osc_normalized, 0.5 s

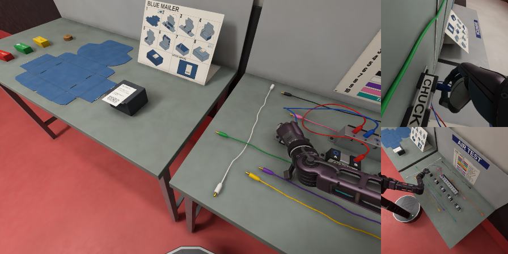R 521 -351 49, 65 -63 -43, 75 62 23, 1, tips 10 28 90, 16 47 91, 6 38 53, -8 36 47, -18 35 43. Base. Head 0 50. Camera 129 -3 534, 64 0 -77, 0 -100 0

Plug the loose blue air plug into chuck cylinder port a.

[0.000, 0.000, 0.000, 0.000, 0.000, 0.000, 0.78, -0.043, -0.174, 0.084, -0.035, 0.165, 0.101, 0.000, 0.000, 0.000, 0.000, 0.000, 0.000, 0.000, 0.000, 0.000, 0.000, 0.000, 0.000, 0.000, 0.000]
